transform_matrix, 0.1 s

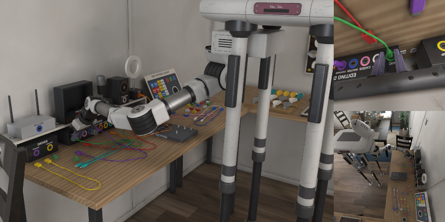R 866 192 44, 57 -1 -82, 0 100 -1, 23. Base. Camera -345 1243 665, 53 -79 -30, -83 -56 1
matrix: -0.821 0.005 0.571 0.866 -0.002 1.000 -0.011 0.192 -0.571 -0.011 -0.821 0.044; gripper: 0.023
base: 0.000 0.000 0.000

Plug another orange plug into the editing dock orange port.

matrix: -0.820 0.005 0.572 0.849 -0.002 1.000 -0.011 0.192 -0.572 -0.011 -0.820 0.069
